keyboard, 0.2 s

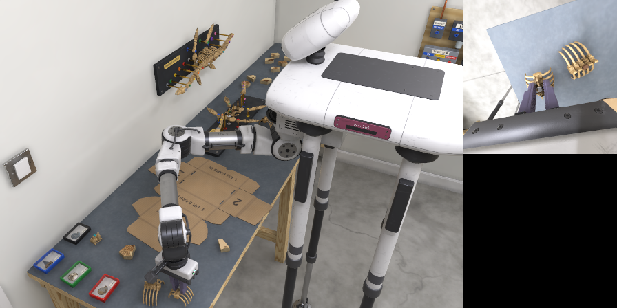R -158 995 700, 0 100 0, -88 0 47, 16. Base. Camera 1062, -1 60 80, 100 1 0

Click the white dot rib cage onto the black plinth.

> r14 x16
